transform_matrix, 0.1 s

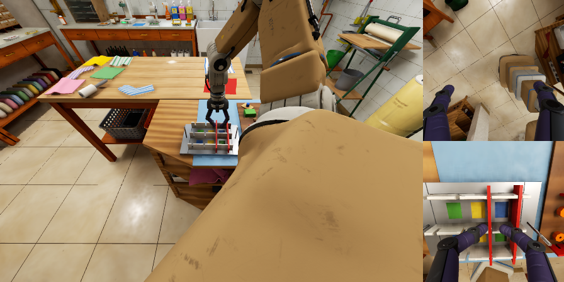R 278 -515 91, -5 0 -100, -90 -44 4, 18, tips 0 -18 145, 0 17 146. L 331 336 340, 0 0 -100, 0 -100 0, 126, tips 0 75 146, 0 -74 147. Base. Head -60 50. Camera 56 -68 565, 32 -55 -77, -87 -50 0
right matrix: 0.435 -0.899 -0.049 0.278 -0.900 -0.436 0.001 -0.515 -0.022 0.044 -0.999 0.091; gripper: 0.018; thumb: 0.000 -0.018 0.145; index: 0.000 0.017 0.146
left matrix: 1.000 0.001 -0.002 0.331 0.001 -1.000 0.000 0.336 -0.002 0.000 -1.000 0.340; gripper: 0.126; thumb: 0.000 0.075 0.146; index: 0.000 -0.074 0.147
base: 0.000 0.000 0.000
head: -1.045 0.874

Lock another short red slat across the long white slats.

right matrix: 0.254 -0.966 -0.048 0.248 -0.967 -0.254 0.007 -0.540 -0.019 0.044 -0.999 0.110; thumb: 0.000 -0.017 0.146
left matrix: 1.000 0.001 0.000 0.330 0.001 -1.000 0.000 0.336 0.000 0.000 -1.000 0.340
